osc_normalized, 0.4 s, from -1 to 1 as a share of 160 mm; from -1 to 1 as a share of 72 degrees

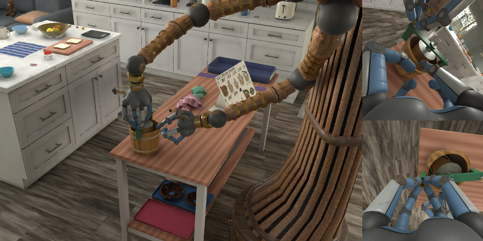R 779 18 836, 0 0 -100, -91 -42 0, 15, tips 0 -17 179, 17 0 179, 0 17 178, -17 0 178. L 682 -43 787, 92 -25 -31, 30 -8 95, 15, tips 0 0 179, 34 0 132, 0 -34 132, -34 0 132. Base. Camera 615 1502 1714, -2 -87 -50, -100 1 2

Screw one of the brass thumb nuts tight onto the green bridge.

[-0.002, 0.000, -0.051, 0.000, 0.000, 0.000, 1.00, 0.000, 0.000, 0.000, 0.000, 0.000, 0.000, 0.000, 0.000, 0.000, 0.000, 0.000, 0.000, 0.000, 0.000, 0.000, 0.000, 0.000, 0.000, 0.88, 0.000, 0.000, 0.000, 0.000, 0.000, 0.000, 0.000, 0.000, 0.000, 0.000, 0.000, 0.000, 0.000, 0.000, 0.000]
